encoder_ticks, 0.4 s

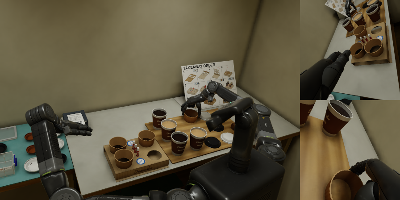R joints 93 49 -83 53 111 -65 -45, 640 -374 55, 0 0 -100, 72 70 0, 80, tips 15 1 125, 24 97 126, 6 95 126, -10 40 61, -21 40 55. L joints 98 63 -59 72 111 -98 -48, 501 398 220, 0 0 -100, -43 90 0, 30, tips 56 -104 75, 26 -143 96, 4 -153 102, -18 -145 97, -40 -123 85. Torso joints 223. Base. Camera -311 611 933, 70 -49 -51, -54 -84 7
3109,2609,1104,2656,3313,1311,1531,80,15,1,125,24,97,126,6,95,126,-10,40,61,-21,40,55,3162,2763,1378,2862,3307,933,1507,30,56,-104,75,26,-143,96,4,-153,102,-18,-145,97,-40,-123,85,223,0,0,2048

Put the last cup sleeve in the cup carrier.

3123,2609,1107,2656,3309,1296,1539,63,15,10,125,23,93,127,6,91,126,-9,41,58,-21,41,52,3162,2763,1378,2862,3308,933,1507,29,55,-104,75,26,-143,96,4,-153,102,-18,-145,97,-40,-123,85,223,0,0,2048
